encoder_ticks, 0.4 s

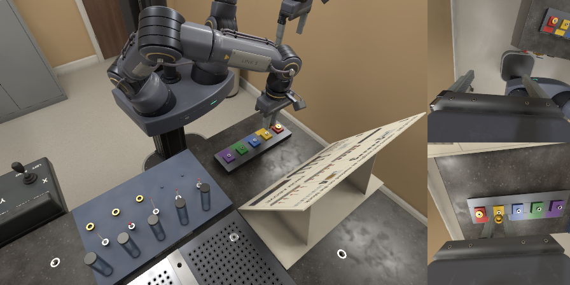R joints -15 52 32 83 -43 71 68, 463 47 88, 0 0 -100, -12 -99 0, 19. L joints -13 -10 -11 109 -22 83 5, 311 302 239, 0 0 -100, 0 -100 0, 110. Torso joints 495. Base. Camera 762 -464 664, -48 43 -77, 67 74 0
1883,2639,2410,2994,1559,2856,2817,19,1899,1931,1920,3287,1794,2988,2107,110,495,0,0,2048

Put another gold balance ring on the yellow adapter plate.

1885,2639,2409,2998,1558,2851,2817,0,1899,1931,1920,3287,1795,2988,2107,110,495,0,0,2048
